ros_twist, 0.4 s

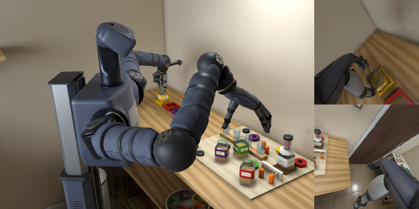R 486 -148 390, 0 0 -100, 100 0 0, 96, tips 15 -12 123, 21 106 124, 4 106 125, -13 107 122, -28 104 102. L 116 907 132, 0 0 -100, 41 -91 0, 61, tips 16 -8 125, 24 -84 125, 7 -83 125, -10 -41 59, -22 -40 54. Base. Camera 360 -1087 857, -13 91 -39, 99 12 -5

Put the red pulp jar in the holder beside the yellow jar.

right_twist: {linear: {x: 0.000, y: 0.000, z: 0.000}, angular: {x: 0.00, y: 0.00, z: 0.00}}
right_gripper: {position: 0.096}
right_thumb: {thumb_x: 0.000, thumb_y: 0.000, thumb_z: 0.000}
right_index: {index_x: 0.000, index_y: 0.000, index_z: 0.000}
right_middle: {middle_x: 0.000, middle_y: 0.000, middle_z: 0.000}
right_ring: {ring_x: 0.000, ring_y: 0.000, ring_z: 0.000}
right_little: {little_x: 0.000, little_y: 0.000, little_z: 0.000}
left_twist: {linear: {x: 0.160, y: -0.154, z: 0.052}, angular: {x: 0.00, y: 0.00, z: -0.13}}
left_gripper: {position: 0.062}
left_thumb: {thumb_x: -0.002, thumb_y: -0.003, thumb_z: 0.000}
left_index: {index_x: 0.000, index_y: 0.000, index_z: 0.000}
left_middle: {middle_x: 0.000, middle_y: 0.000, middle_z: 0.000}
left_ring: {ring_x: 0.000, ring_y: 0.001, ring_z: 0.012}
left_little: {little_x: -0.001, little_y: -0.001, little_z: 0.008}
cmd_vel: {linear: {x: 0.000, y: 0.000}, angular: {z: 0.000}}
